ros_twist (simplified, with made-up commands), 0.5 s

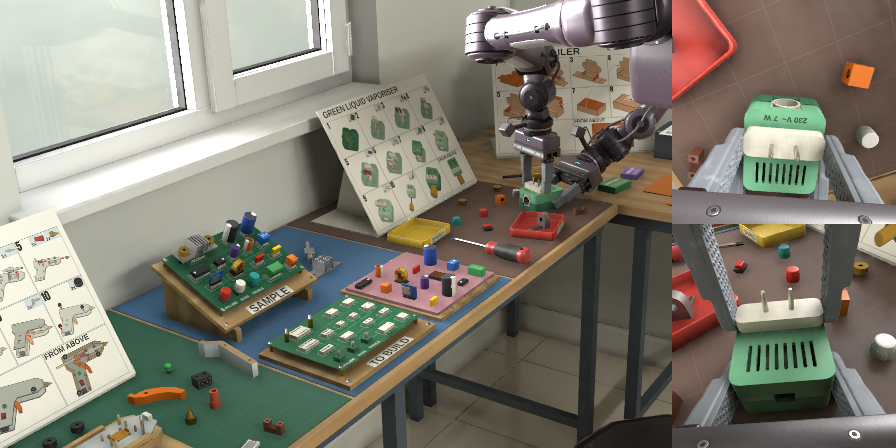R 455 -69 757, 21 87 -45, 97 -23 -1, 66. L 462 -39 799, 0 0 -100, 97 -24 0, 63. Base. Camera -827 1508 1478, 75 -56 -36, -62 -78 -6

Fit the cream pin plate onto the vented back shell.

right_twist: {linear: {x: -0.001, y: 0.000, z: 0.000}, angular: {x: 0.00, y: 0.00, z: 0.00}}
right_gripper: {position: 0.056}
left_twist: {linear: {x: -0.001, y: -0.001, z: -0.009}, angular: {x: 0.00, y: 0.00, z: 0.00}}
left_gripper: {position: 0.053}
cmd_vel: {linear: {x: 0.000, y: 0.000}, angular: {z: 0.000}}
